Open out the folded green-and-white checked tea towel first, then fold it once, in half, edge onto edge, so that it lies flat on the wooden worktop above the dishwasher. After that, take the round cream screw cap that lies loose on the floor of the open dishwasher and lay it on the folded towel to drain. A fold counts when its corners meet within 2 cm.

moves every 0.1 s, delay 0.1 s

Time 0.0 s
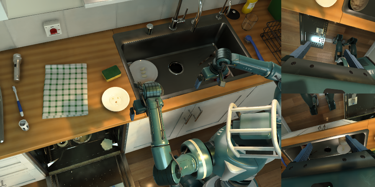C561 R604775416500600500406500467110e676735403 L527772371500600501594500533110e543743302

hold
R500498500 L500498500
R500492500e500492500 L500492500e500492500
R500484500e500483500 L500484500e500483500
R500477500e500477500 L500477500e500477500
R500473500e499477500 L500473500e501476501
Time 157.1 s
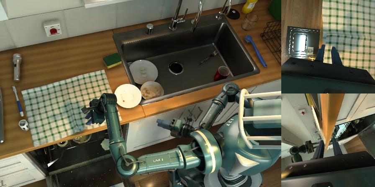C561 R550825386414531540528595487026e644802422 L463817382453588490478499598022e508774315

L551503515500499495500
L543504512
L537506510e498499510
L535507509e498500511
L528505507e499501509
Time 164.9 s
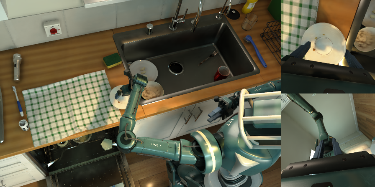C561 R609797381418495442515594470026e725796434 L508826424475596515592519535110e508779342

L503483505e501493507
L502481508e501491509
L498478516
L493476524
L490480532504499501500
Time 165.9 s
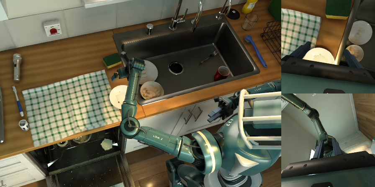C561 R609797381418495442515594470026e725796435 L501812447472591529590515541110e511776358

L482504548519497502500e508507515
L481504549520497502500e509506517
L482504548519497503500
L483504544518497502500
L490502529512498501500
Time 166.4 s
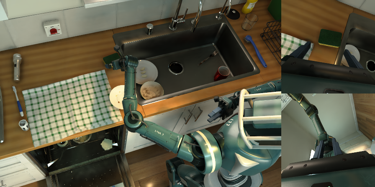C561 R609797381418495442516594470026e725796435 L491814472466576555587504549110e516780367

L495501511
hold
hold
L498508504
L495515509
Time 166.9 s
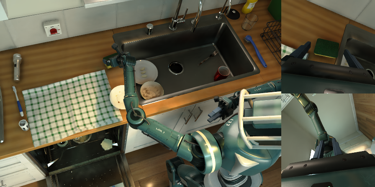C561 R609797381418495442515594470026e725796435 L488814479464570562586500551110e519782371

L494519512
L493518511
L495515508
L497512505
L498510504
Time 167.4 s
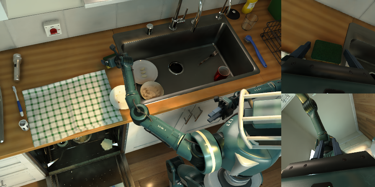C561 R609797381418495442516594470026e725796435 L485823484464570562586500551110e523785377

L498509503
L499506502
hold
hold
hold
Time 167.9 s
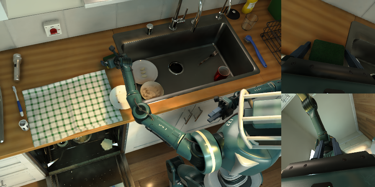C561 R609797381418495442516594470026e725796435 L484827485464570562586499551110e525786379

L500500500500500501497
hold
L500500500500500500497
hold
L500500500500500500497
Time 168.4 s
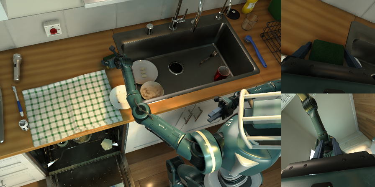C561 R609797381418495442516594470026e725796435 L484826485464570562586500551104e525786379

hold
L500500500500500500497
hold
L500500500500500500497
L500500500
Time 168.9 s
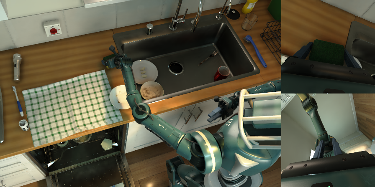C561 R609797381418495442516594470026e725796435 L484826485464570562586500551095e525786379

L500500500500500500497
hold
L500500500500500500497
hold
L500500500500500500497
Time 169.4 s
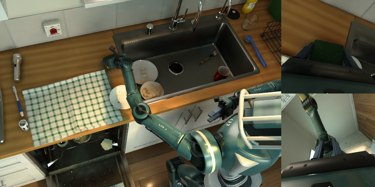C561 R609797381418495442516594470026e725796435 L484826485464570562586500551090e525786379

hold
L500500500500500500497
hold
L500501500500500500497
hold
